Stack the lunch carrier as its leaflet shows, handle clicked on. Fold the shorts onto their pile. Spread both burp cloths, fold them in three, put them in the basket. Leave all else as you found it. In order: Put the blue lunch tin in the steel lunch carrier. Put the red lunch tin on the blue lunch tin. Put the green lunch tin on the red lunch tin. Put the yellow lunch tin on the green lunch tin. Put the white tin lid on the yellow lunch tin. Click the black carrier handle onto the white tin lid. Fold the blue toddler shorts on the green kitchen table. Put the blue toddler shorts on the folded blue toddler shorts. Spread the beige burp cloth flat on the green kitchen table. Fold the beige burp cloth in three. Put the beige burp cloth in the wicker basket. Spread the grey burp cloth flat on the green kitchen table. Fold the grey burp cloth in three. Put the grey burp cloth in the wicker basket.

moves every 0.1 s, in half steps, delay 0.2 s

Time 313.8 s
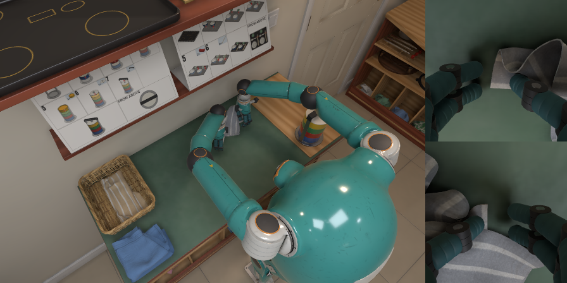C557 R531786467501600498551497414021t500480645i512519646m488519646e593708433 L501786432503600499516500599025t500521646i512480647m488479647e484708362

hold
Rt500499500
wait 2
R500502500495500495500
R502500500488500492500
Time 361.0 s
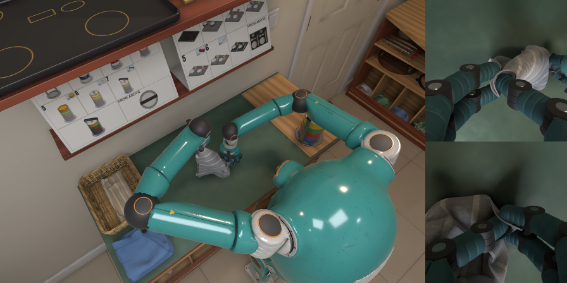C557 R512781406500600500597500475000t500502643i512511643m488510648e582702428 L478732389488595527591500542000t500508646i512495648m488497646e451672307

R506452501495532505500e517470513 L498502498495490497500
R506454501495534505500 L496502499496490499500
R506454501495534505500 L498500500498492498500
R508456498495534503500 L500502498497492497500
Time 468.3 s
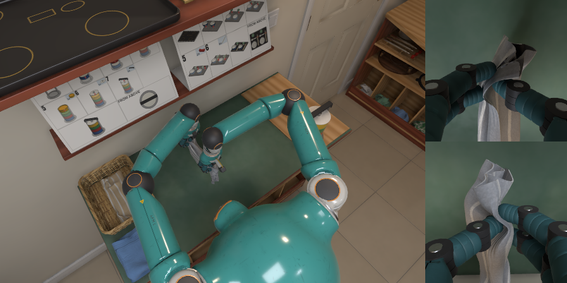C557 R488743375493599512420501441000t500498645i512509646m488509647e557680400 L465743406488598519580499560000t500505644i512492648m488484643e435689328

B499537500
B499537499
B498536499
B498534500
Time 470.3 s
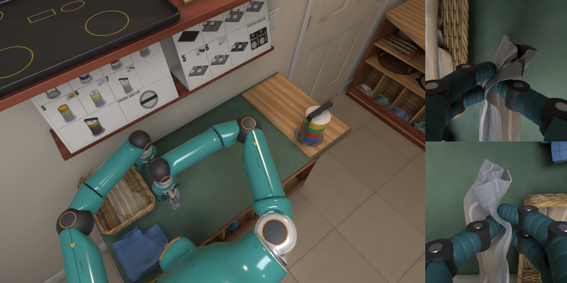C557 R452743349493599512419501441000t500498645i512509646m488509647e522680375 L429743380488598519580498559000t500505644i512492648m488484643e400689303

hold
hold
hold
hold
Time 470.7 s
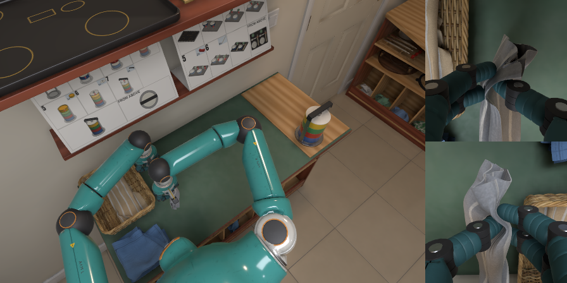C557 R452743349493599512419501441000t500498645i512509646m488509647e522680375 L429743380488598519580498559000t500505644i512492648m488484643e400689303

hold
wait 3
R495502505502500502500 L495502505502500502500
R488502511505500503500 L490502512507500505500
R482504518507500505500 L484506520510500508500
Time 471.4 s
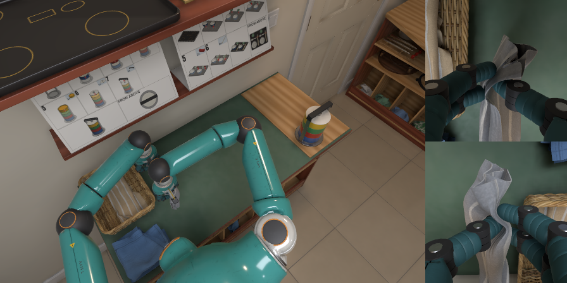C557 R451744350492599513419501441000t500498645i512509646m488509647e522681375 L428744380488597519580498559000t500505644i512492648m488484643e400689303

R475506526508500507500 L479506525512502508500
R473508526510502506500 L475508526514502507500
R475508526510502508500 L475508526514500509500
R475508526510500508500 L475510526512500510500
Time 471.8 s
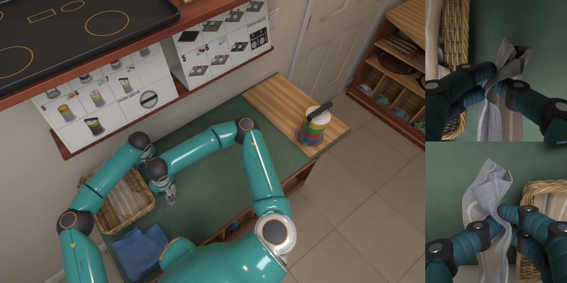C557 R446745355489598518419502441000t500498645i512509646m488509647e520682375 L424745385483594528581498558000t500505644i512492648m488484643e400690303

R475510524510500506500 L475510524512502508500
R474516522 L476516522510500506500
R474522520505500503500 L474522520507500505500
R475524518 L475526518505500503500
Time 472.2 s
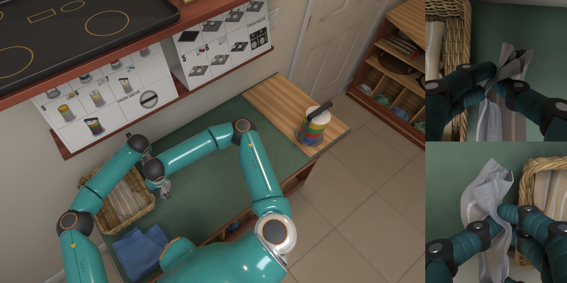C557 R440747360485596524419502442000t500498645i512509646m488509647e518683375 L419747391477591536581498558000t500505644i512492648m488484643e400692303

R477524515 L477526515
R476526513502500502500 L477526517502500502500
R474526514 L475526516505500503500
R474524512 L472524512
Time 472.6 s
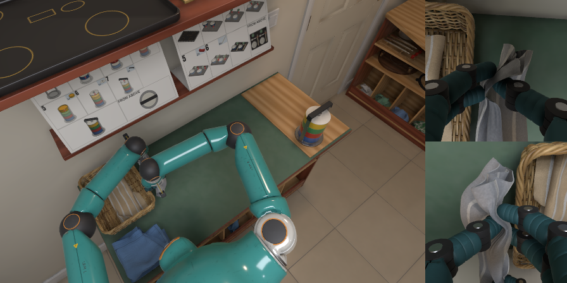C557 R435753364483595526419502442000t500498645i512509646m488509647e514687374 L413753395476589538581498558000t500505644i512492648m488484643e400696303

R472522504500500502500 L468522505502500502500
R470514494 L468516495e484502491
R468508485500500500500 L466510487500500500500
R467506479498500498500 L467506483
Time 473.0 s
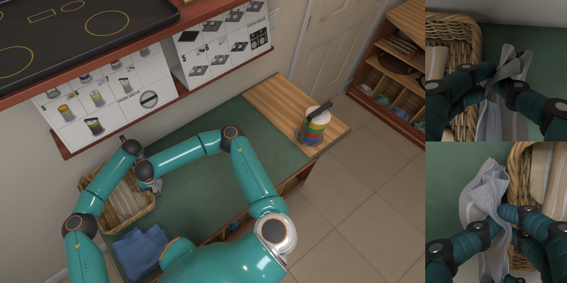C557 R429758365483595527419502442000t500498645i512509646m488509647e509691372 L407758396475588539581498558000t500505644i512492648m488484643e399698302

R466508477 L467508479
R467508479498500498500 L467508481498500498500
R469510480496500499500 L467510481495500497500
R471514482495500497500 L469516482495500497500
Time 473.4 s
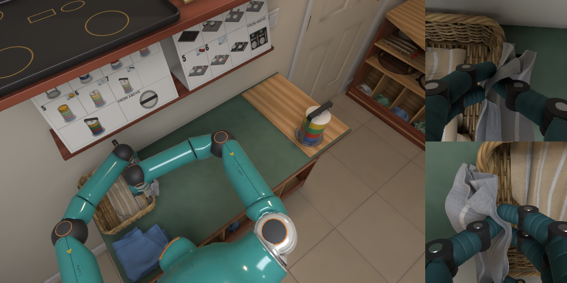C557 R421759361484596525419502442000t500498645i512509646m488509647e501692369 L400759391475589539581497558000t500505644i512492648m488484643e392699298

R471518482495500497500 L471520482493500497500
R473520481495500497500e467508483 L472520484493500495500
R473522481495500497500e469508480 L472520484493500495500
R471520482495500497500 L472522484493500495500
